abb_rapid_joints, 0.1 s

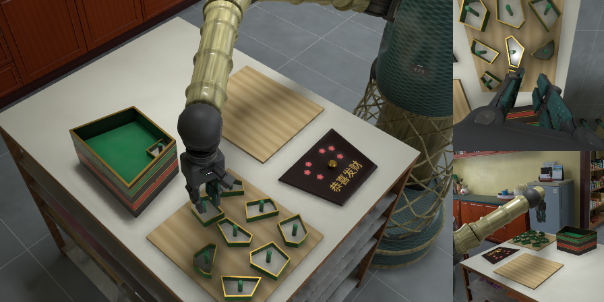R joints 113 25 59 62 -62 -84 -37, 954 -214 176, -1 -1 -100, 91 -41 -1, 28. Torso joints 568. Base. Camera 1444 212 1049, -54 -40 -74, -60 80 0
MoveAbsJ [113.1,25.4,59.2,61.9,-62.1,-83.6,-37.0], vmax, fine, tool0;
g_MoveTo 27.7;
Set_torso [568.3];
Set_base [0.0,0.0,0.0];

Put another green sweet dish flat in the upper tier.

MoveAbsJ [110.3,20.6,62.7,56.8,-63.5,-85.4,-52.7], vmax, fine, tool0;
Set_base [0.1,0.0,0.0];
